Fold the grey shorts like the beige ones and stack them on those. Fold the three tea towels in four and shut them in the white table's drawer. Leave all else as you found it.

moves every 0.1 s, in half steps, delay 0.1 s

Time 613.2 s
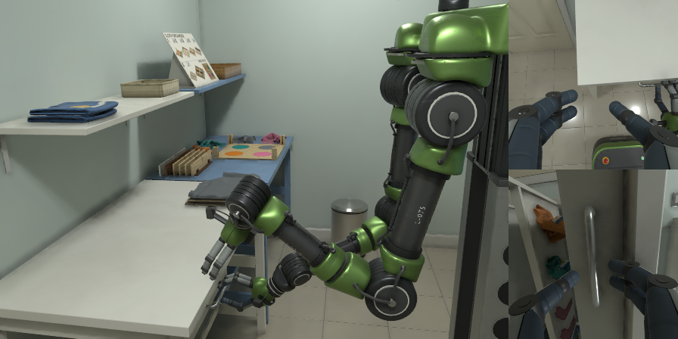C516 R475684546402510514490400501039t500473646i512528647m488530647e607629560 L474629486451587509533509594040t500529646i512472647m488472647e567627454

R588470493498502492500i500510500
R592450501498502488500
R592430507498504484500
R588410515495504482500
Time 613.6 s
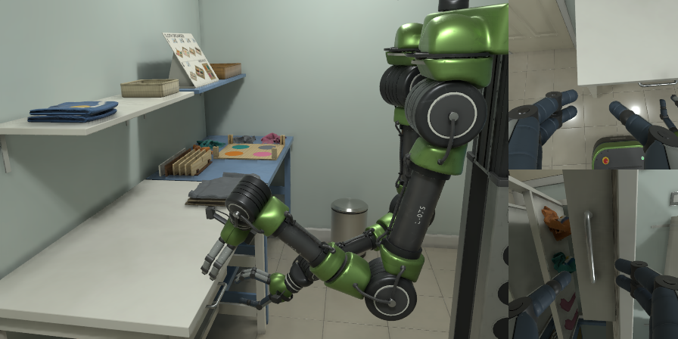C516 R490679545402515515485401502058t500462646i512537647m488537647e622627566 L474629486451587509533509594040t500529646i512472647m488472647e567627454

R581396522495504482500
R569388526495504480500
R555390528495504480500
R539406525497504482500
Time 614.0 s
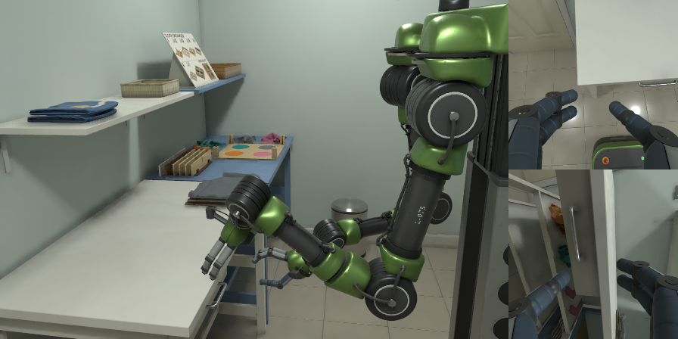C516 R503662549405527517474404505059t500461646i512538647m488538647e633624569 L474629486451587509533509594040t500529646i512472647m488472647e567627454

R525430519498502486500
R512460512
hold
R502494502
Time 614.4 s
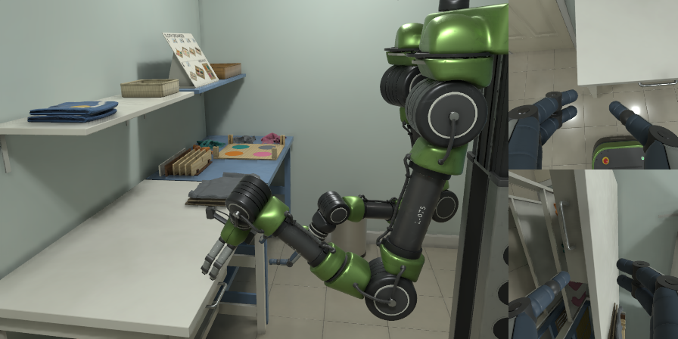C516 R507651552408535517466406507059t500461646i512538647m488538647e635624569 L474629486451587509533509594040t500529646i512472647m488472647e567627454

hold
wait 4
R502498502
hold
hold
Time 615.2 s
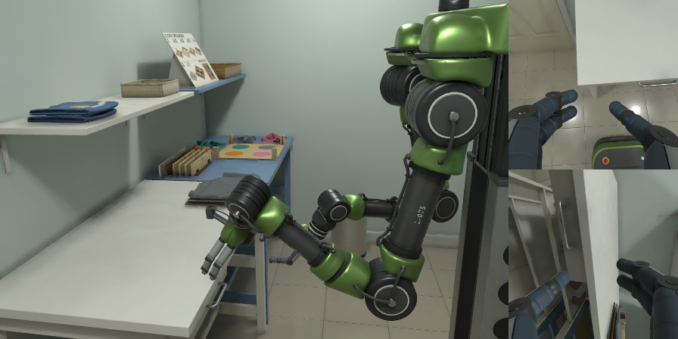C516 R507651552408534517466406507059t500461646i512538647m488538647e635624569 L474629486451587509533509594040t500529646i512472647m488472647e567627454

hold
hold
hold
hold
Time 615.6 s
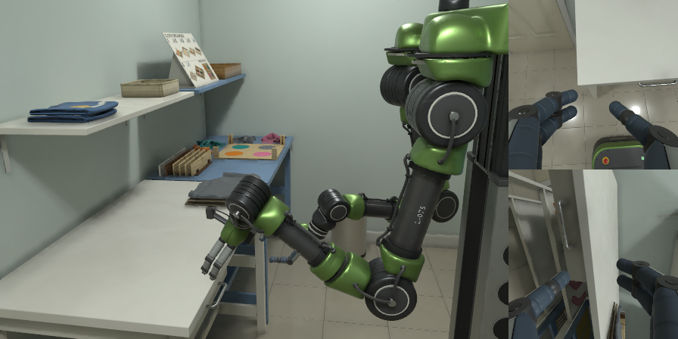C516 R507651552408534517466406507059t500461646i512538647m488538647e635624569 L474629486451587509533509594040t500529646i512472647m488472647e567627454

hold
hold
hold
hold
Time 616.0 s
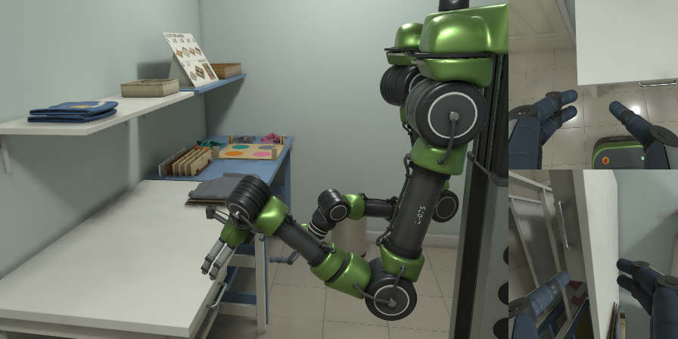C516 R507651552408534517466406507059t500461646i512538647m488538647e635624569 L474629486451587509533509594040t500529646i512472647m488472647e567627454

done
